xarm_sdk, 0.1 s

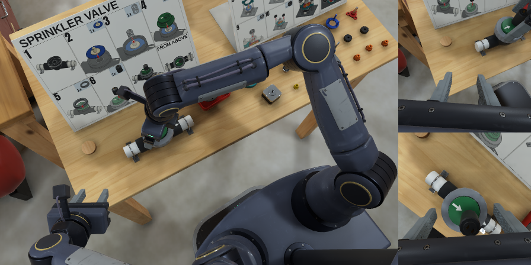R 456 145 94, 15 13 -98, 66 -75 0, 98. L 367 353 151, 52 -32 -79, -53 -85 0, 42. Base. Camera 135 213 936, 28 -18 -94, -54 -84 0
right.set_servo_cartesian([456.1, 144.6, 94.3, 179.9, -11.5, 41.0])
right.set_gripper_position(758)
left.set_servo_cartesian([366.5, 352.7, 151.1, 179.9, -37.6, -31.8])
left.set_gripper_position(326)
base.move(0.0, 0.0, 0.0)

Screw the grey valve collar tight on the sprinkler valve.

right.set_servo_cartesian([455.0, 145.7, 80.4, 179.9, -4.1, 41.0])
left.set_servo_cartesian([366.6, 352.9, 151.0, 179.9, -37.6, -31.8])
